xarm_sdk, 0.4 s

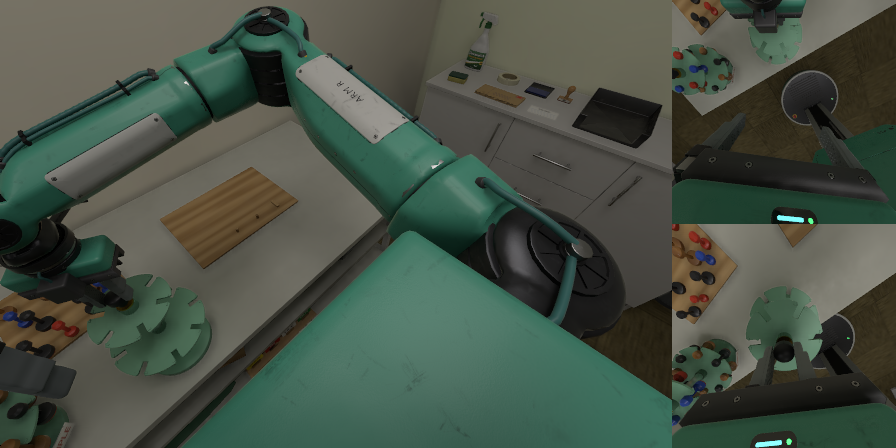R 506 66 257, 0 -1 -100, -45 -89 0, 29. L 336 124 430, 0 0 -100, -61 -79 0, 110. Base. Camera 109 -53 683, 44 -45 -78, -71 -70 0
right.set_servo_cartesian([506.3, 65.8, 257.3, 179.9, -0.4, -26.6])
right.set_gripper_position(221)
left.set_servo_cartesian([336.3, 124.0, 430.0, 179.8, -0.2, -37.7])
left.set_gripper_position(850)
base.move(0.0, 0.0, 0.0)

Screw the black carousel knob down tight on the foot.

right.set_servo_cartesian([505.4, 66.1, 257.5, 180.2, 0.1, -74.5])
right.set_gripper_position(183)
left.set_servo_cartesian([336.3, 123.7, 430.0, 179.9, -0.1, -37.7])
base.move(0.0, -0.1, 0.0)
